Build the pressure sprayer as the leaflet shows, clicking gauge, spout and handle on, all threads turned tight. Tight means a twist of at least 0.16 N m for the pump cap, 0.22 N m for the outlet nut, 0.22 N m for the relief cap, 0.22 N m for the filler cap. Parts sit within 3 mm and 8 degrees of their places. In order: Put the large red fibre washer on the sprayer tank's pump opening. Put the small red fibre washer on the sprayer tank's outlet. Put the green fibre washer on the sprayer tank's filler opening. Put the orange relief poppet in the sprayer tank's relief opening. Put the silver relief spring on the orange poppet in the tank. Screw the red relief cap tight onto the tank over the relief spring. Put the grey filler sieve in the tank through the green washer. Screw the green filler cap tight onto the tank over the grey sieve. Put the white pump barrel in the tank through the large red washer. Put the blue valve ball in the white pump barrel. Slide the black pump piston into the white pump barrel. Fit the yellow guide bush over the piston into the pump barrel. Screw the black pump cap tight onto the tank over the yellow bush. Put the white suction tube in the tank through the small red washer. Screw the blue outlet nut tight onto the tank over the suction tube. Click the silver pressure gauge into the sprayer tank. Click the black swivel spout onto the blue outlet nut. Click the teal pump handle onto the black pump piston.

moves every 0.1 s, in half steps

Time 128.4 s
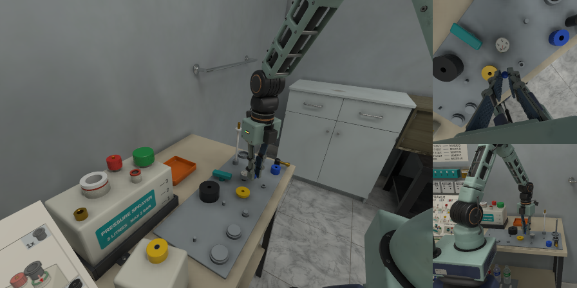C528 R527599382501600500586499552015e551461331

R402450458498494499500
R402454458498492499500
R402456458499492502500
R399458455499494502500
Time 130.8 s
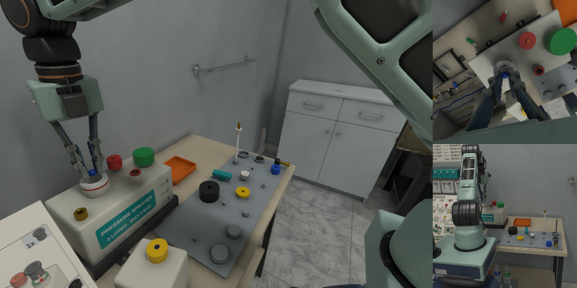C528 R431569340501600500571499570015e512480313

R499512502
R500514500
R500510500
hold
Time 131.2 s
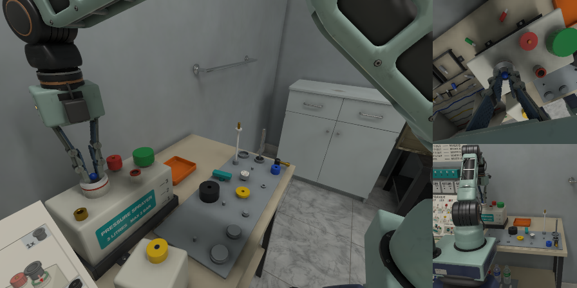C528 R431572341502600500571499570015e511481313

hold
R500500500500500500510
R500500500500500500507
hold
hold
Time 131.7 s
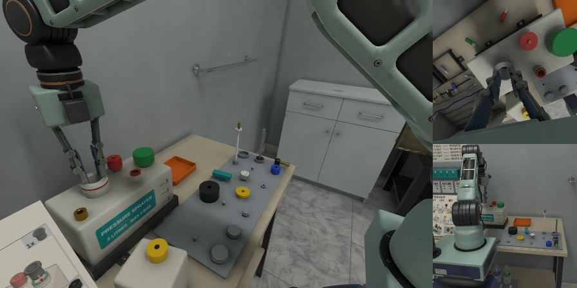C528 R431572341502600500571499570022e511481313

hold
hold
hold
R500498500
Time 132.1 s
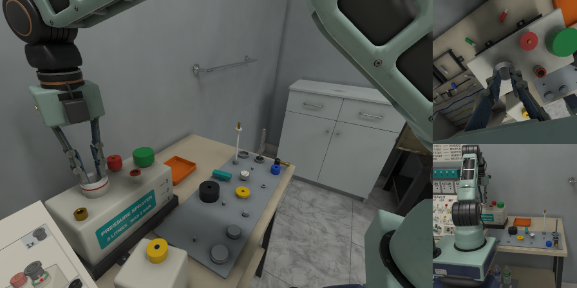C528 R431571341502600500571499570022e511481313

R504486501
R510474507
R537470529
R565476552500498500506
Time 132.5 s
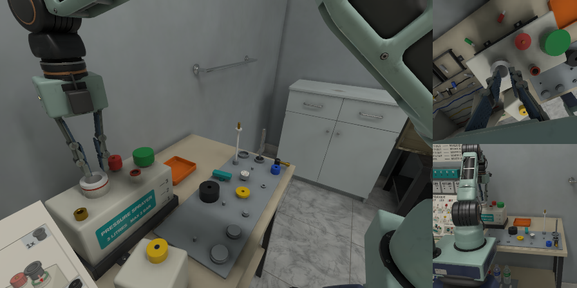C528 R434567343501600500571499570022e514478314

R586486567
R591496571
R593502572500498500500
R593506572
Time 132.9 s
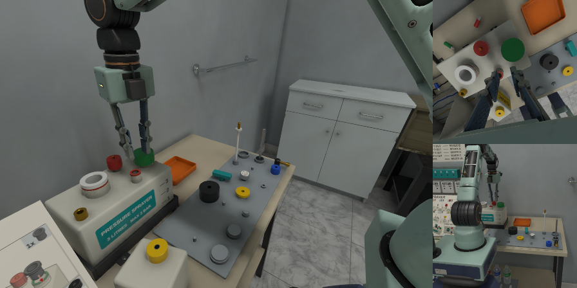C528 R453565358501600500570499571028e527468318

R594508574501498498500
R591508571
R591508571501498498500e544486527
R593508572
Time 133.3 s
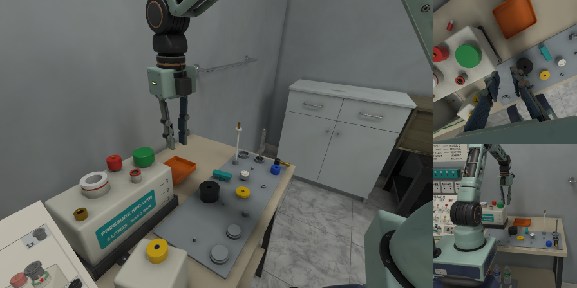C528 R474567375501600500569499572028e537464323

R592508574
R591508571500498500500
R591508571
R591508571501498498500
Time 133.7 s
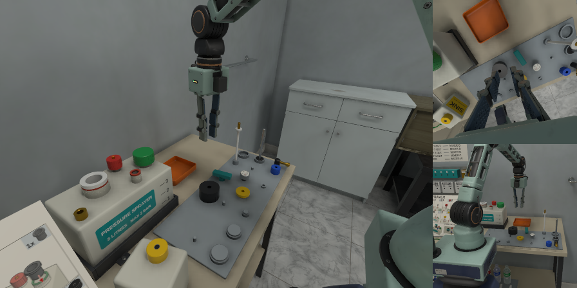C528 R494569391500600500568500573028e545462328

R592508574501498498500
R592508574501498498500
R591508571
R591508571500498500500
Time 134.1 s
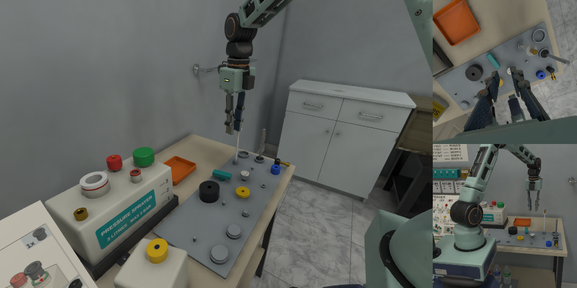C528 R515571407501600500567499574028e551464335

R591508571
R593508572501498498500
R587508568
R577506562502498501500
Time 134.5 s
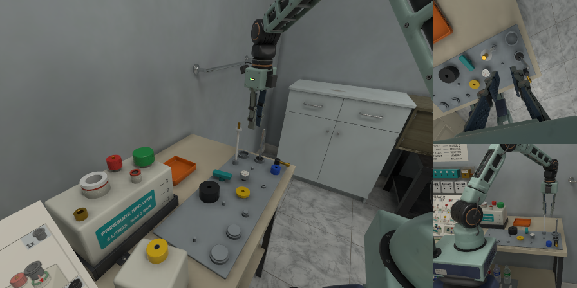C528 R535573422502600499566499575028e557468345

R559504546
R537504529
R515502513
R503500503501500498500
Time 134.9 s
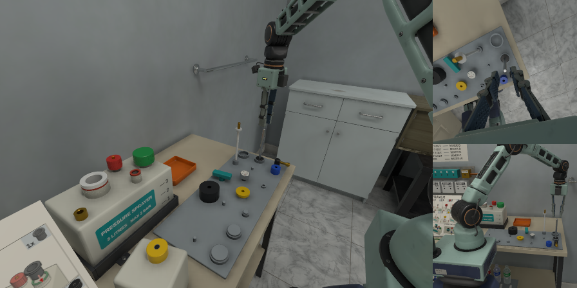C528 R544573429501600500565500576028e561471349

hold
hold
R500508500
R498516499
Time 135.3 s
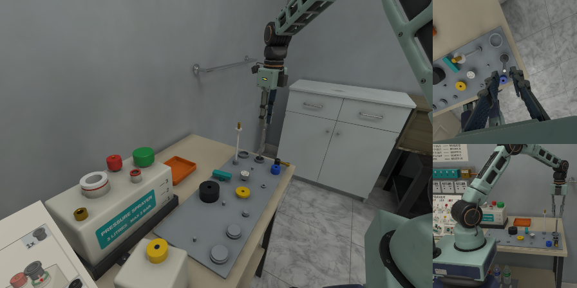C528 R544573429502600500565499576028e560471349

R498524499
R500528500
R500538500
R500544500
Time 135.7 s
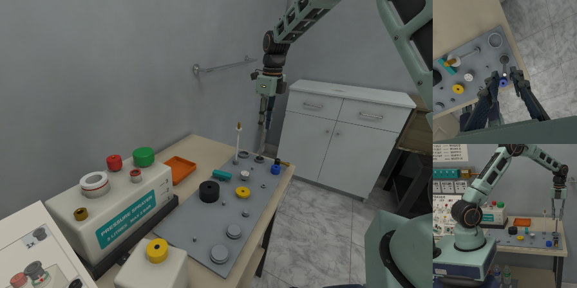C528 R544579429502600500565499576028e560473351

R500538500
R500524500
R500510500
hold
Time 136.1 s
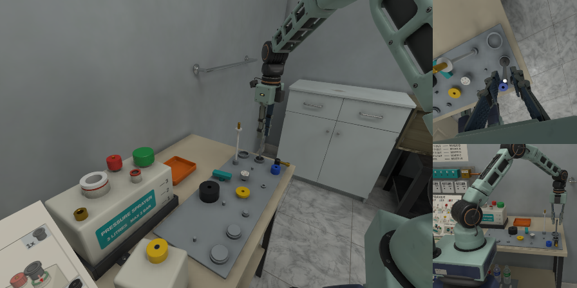C528 R544586429502600500565499576028e559475353

hold
R500500500500500500472
hold
hold
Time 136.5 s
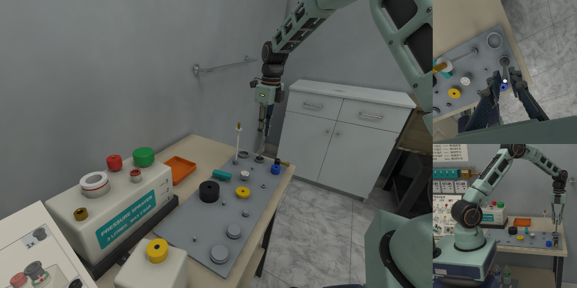C528 R544586429502600500565499576015e559475353

hold
hold
hold
hold
hold
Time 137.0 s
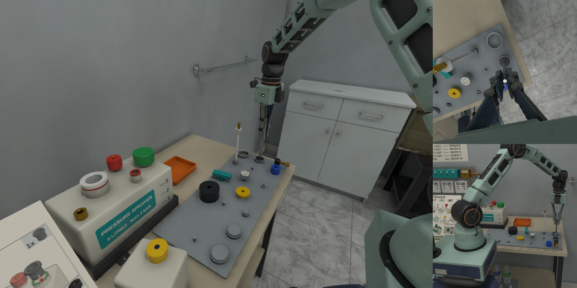C528 R544587429502600500565499576009e559475353

R500484500
R498464499
R492440493
R478424483500498500500
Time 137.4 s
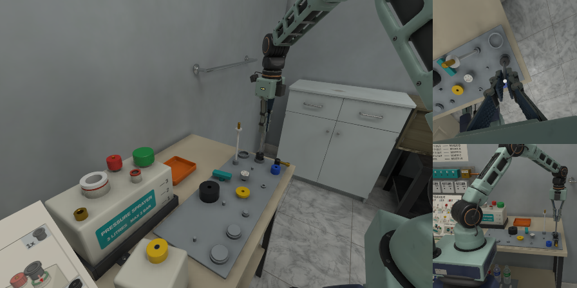C528 R543579429501600500566499576009e560472350

R455422465500496500500
R435426448500496500500
R421438437498496499500
R415448431498494499500
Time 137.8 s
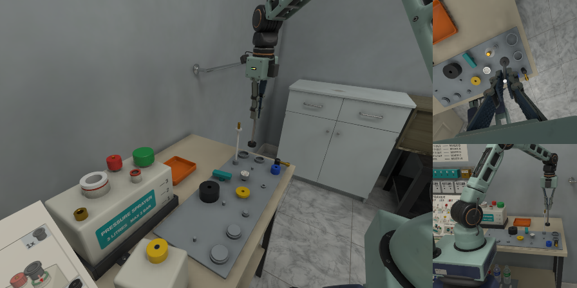C528 R530563418501600500563499577009e557464339

R409460429498494499500
R407464428500494500500
R409470429499494502500
R406470426497494501500
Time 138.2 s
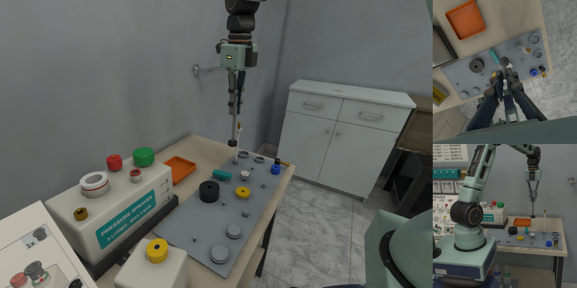C528 R510555402502600501559498580009e553460329

R407470428498494499500
R406470428500492500500
R408470426499492502500
R408470426499494502500
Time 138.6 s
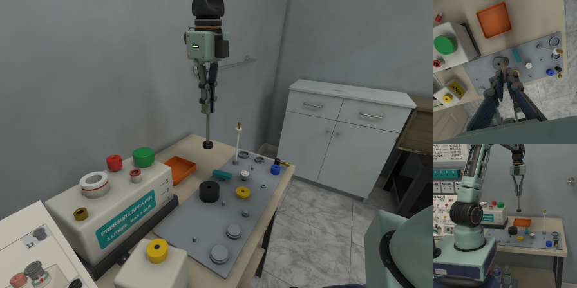C528 R489548386502600501555498583009e548459323

R407470428500494500500
R407470428498494499500
R408470426497494501500
R408470426499494502500
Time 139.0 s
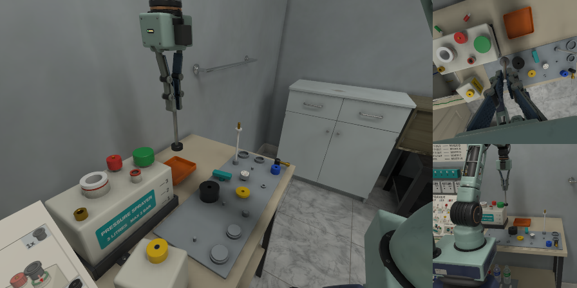C528 R468541370502600500551499586009e540461320

R406472426499494502500
R406474428500494500500
R407480428500494500500
R407488428499492502500
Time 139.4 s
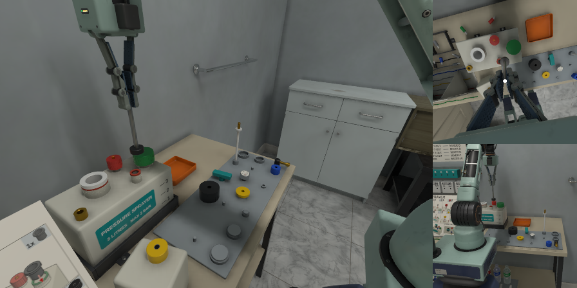C528 R448535354502600501547498588009e527468318

R411504432499494502500
R421522439499494502500
R451532461
R480532485
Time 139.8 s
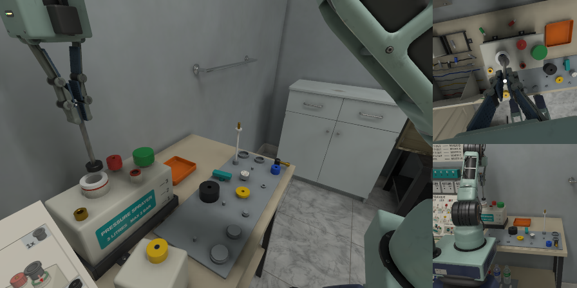C528 R431539341502600501544498590009e514478315

R494518498
hold
R502500501
R502500501
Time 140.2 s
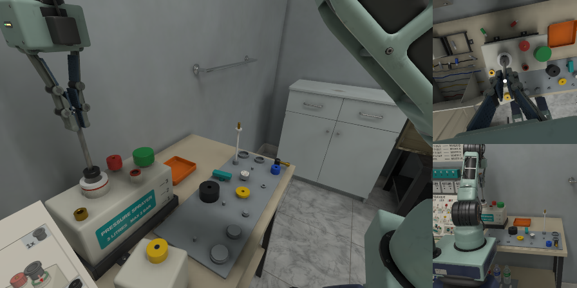C528 R431542340501600500544499590009e514478315

hold
R498502499501500498500
R498506499
R497514501
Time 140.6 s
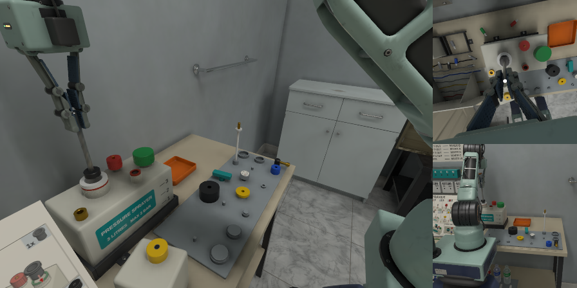C528 R430542340502600501544498590009e514479315

R499520502
R500522500
R500526500
R500540500
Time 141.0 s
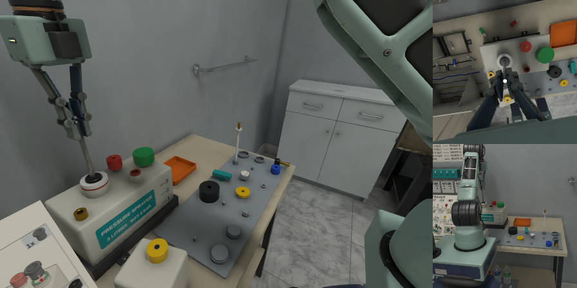C528 R430547340502600501544498590009e514479315

R500554500
R500564500
R500566500
R499560502
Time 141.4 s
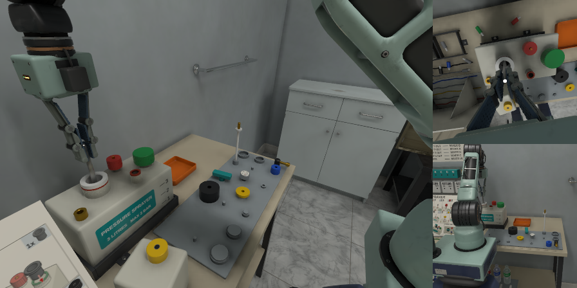C528 R430561340502600501543498590009e513480315

R497546501
R500532500
R501522498
R500510500
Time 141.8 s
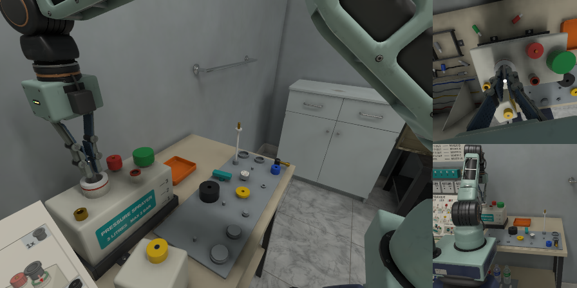C528 R430569341502600501543499590009e512481316

hold
R500500500
hold
R500500500500500500511
